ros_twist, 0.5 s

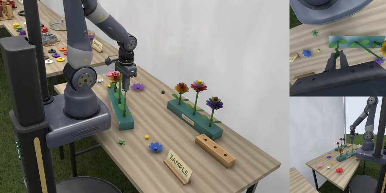R 279 -8 213, 0 1 -100, 2 100 1, 15. Base. Camera -359 -1013 876, 52 69 -51, 82 -57 6

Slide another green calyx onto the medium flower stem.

twist: {linear: {x: -0.001, y: 0.000, z: -0.068}, angular: {x: 0.00, y: 0.00, z: 0.00}}
gripper: {position: 0.012}
cmd_vel: {linear: {x: 0.000, y: 0.000}, angular: {z: 0.000}}
